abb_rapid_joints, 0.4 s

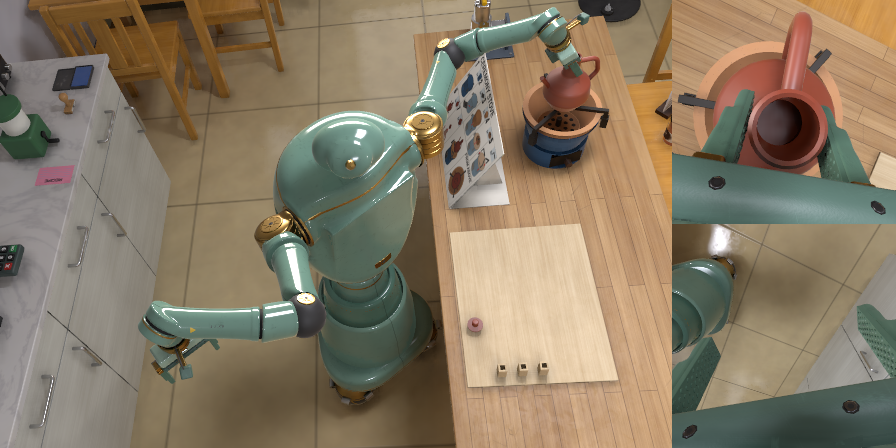R joints 120 14 62 102 13 134 6, 195 -579 432, 0 0 -100, 0 -100 0, 110. L joints 102 129 -68 96 -140 109 -8, 132 762 361, 22 44 -87, 90 -44 0, 47. Torso joints 342. Base. Camera 935 -538 1821, -49 26 -84, 62 78 -12
T_ROB_R: MoveAbsJ [119.6,13.5,61.8,101.8,13.1,133.6,5.7], vmax, fine, tool0;
T_ROB_R: g_MoveTo 110.0;
T_ROB_L: MoveAbsJ [101.9,128.8,-68.2,96.1,-140.5,109.4,-8.0], vmax, fine, tool0;
T_ROB_L: g_MoveTo 47.0;
Set_torso [341.8];
Set_base [0.0,0.0,0.0];

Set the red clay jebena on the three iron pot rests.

T_ROB_R: MoveAbsJ [119.5,13.6,61.9,101.8,13.1,133.6,5.7], vmax, fine, tool0;
T_ROB_L: MoveAbsJ [103.0,129.5,-69.2,97.3,-140.7,108.5,-7.2], vmax, fine, tool0;
T_ROB_L: g_MoveTo 37.0;
